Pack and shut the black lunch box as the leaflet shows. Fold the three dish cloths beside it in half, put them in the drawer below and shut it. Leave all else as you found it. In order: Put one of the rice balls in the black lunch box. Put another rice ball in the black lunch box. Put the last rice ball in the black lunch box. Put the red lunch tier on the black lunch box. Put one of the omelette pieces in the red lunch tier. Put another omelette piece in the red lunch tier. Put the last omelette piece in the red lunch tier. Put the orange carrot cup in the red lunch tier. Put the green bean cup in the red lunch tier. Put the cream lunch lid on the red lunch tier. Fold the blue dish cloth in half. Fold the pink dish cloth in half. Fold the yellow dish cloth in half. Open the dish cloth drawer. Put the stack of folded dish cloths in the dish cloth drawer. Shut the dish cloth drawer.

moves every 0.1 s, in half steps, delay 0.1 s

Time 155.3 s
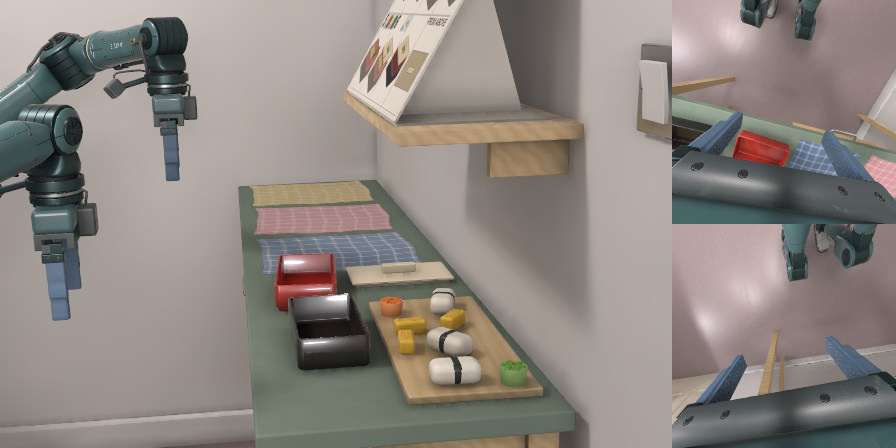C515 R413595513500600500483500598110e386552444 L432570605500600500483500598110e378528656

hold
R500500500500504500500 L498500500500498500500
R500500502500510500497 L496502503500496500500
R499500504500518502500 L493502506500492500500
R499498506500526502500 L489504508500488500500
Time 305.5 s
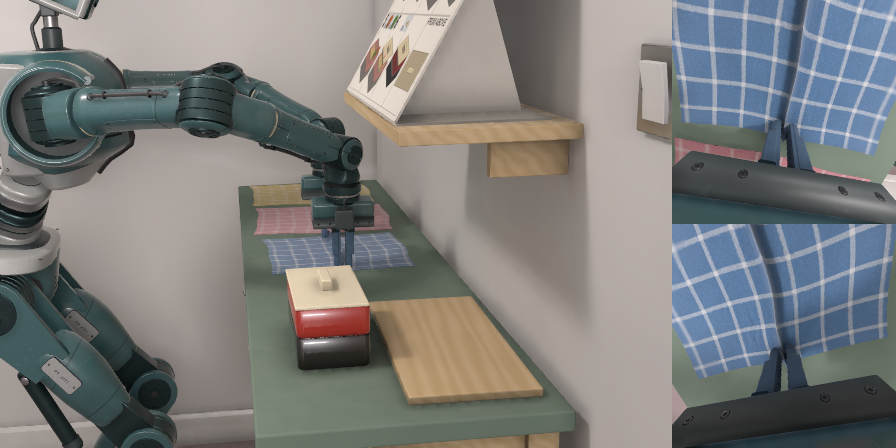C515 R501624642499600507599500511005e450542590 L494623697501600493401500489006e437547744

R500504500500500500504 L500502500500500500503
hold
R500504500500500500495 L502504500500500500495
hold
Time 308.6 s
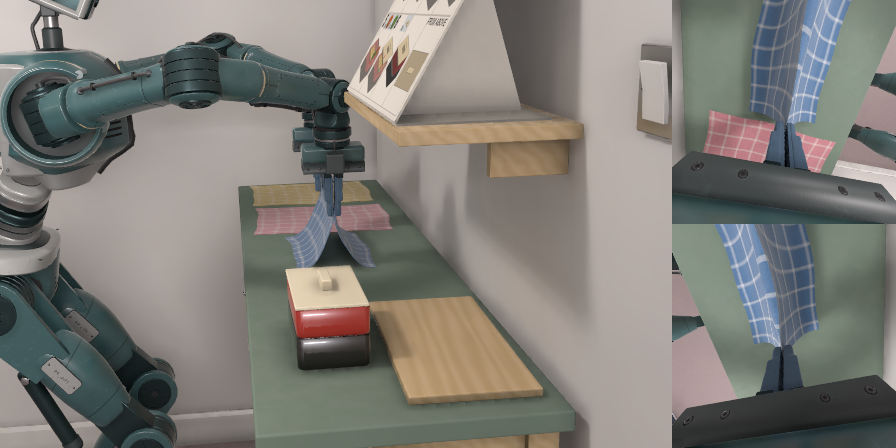C515 R496599643500600507599499512003e446530586 L490597698501600493401500488002e434531750

R488468502 L486470503
R486470503 L486470503
R487472505 L486470503
R486474503 L486474503
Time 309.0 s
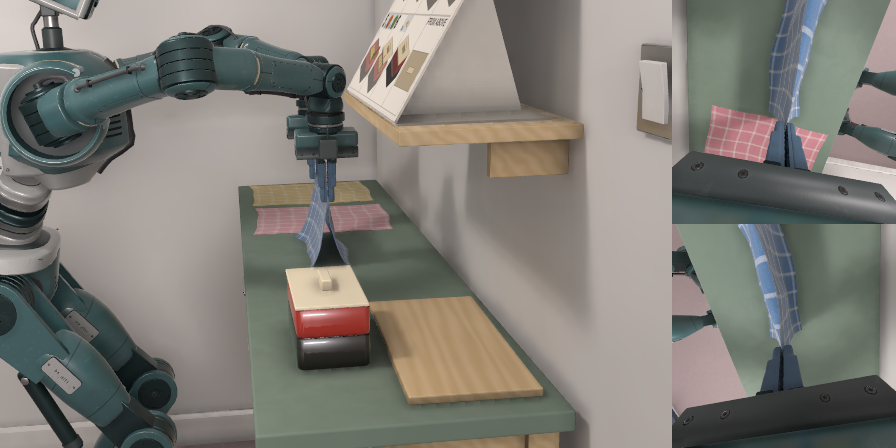C515 R494592644500600507599499512003e444527585 L488591698501600493401500488002e433527753

R488476502 L486478503
R490482502 L491482504
R492486502 L494486501
L496492501
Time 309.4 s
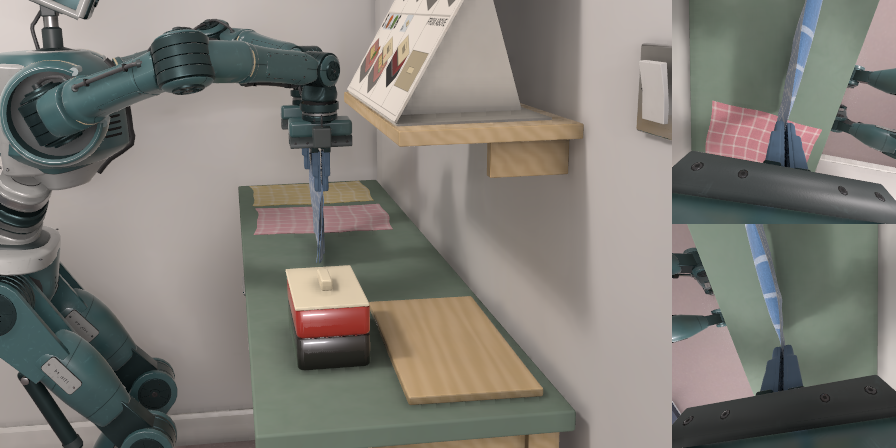C515 R491588644500600507599500512003e443525584 L485586699501600493401500488002e431524755

L498498500
hold
hold
hold
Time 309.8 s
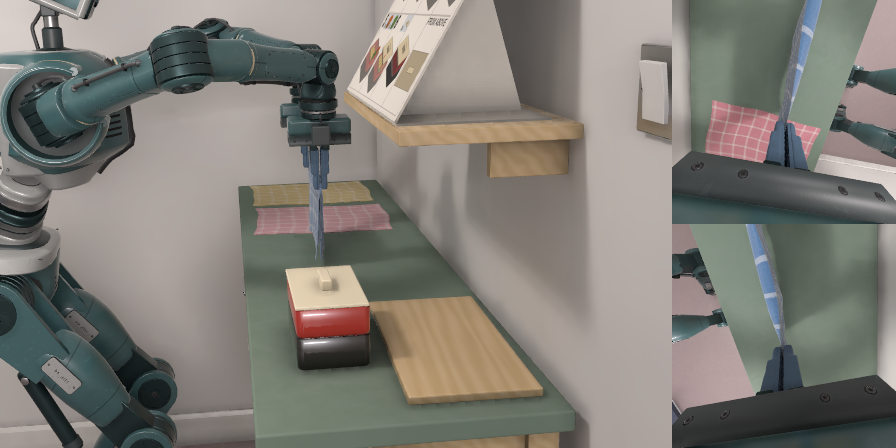C515 R491587644500600507599500512003e443524584 L485586699501600493401500488002e431524755

hold
hold
hold
hold
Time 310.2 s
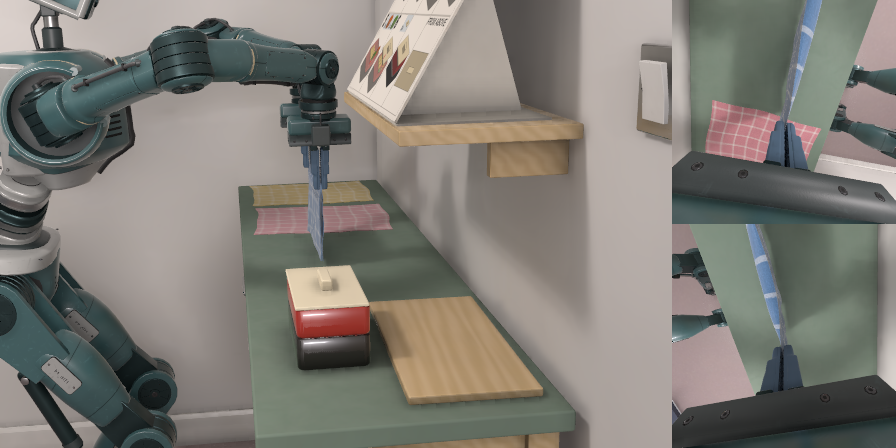C515 R491587644500600507599500512003e443524584 L485586699501600493401500488002e431524755

hold
hold
hold
hold
